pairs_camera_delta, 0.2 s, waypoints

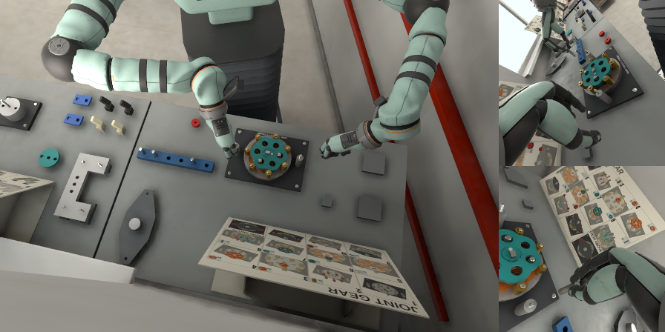R -52 -43 878, 3 38 93, 27 89 -37, 1, tips 13 31 105, 21 47 106, 6 44 105. L 215 -30 868, 3 36 93, 99 -14 2, 22, tips 13 -15 104, 13 -63 105, 5 -37 63. Base. Camera 924, -3 -36 -93

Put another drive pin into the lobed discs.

R: position x=+49 y=+5 z=-2 rotation rx=-0.7 ry=-1.3 rz=-4.5 grip=-1 thumb thumb_x=+1 thumb_y=+8 thumb_z=-2 index index_x=-1 index_y=-5 index_z=-2 middle middle_x=+0 middle_y=-3 middle_z=-1 | L: position x=+0 y=+0 z=+0 rotation rx=+0.0 ry=-0.1 rz=+0.0 grip=-1 thumb thumb_x=+0 thumb_y=-1 thumb_z=+0 index index_x=+0 index_y=+1 index_z=+0 middle middle_x=+0 middle_y=+0 middle_z=+0 | base forward=+0 left=+0 turn_left=+0.0
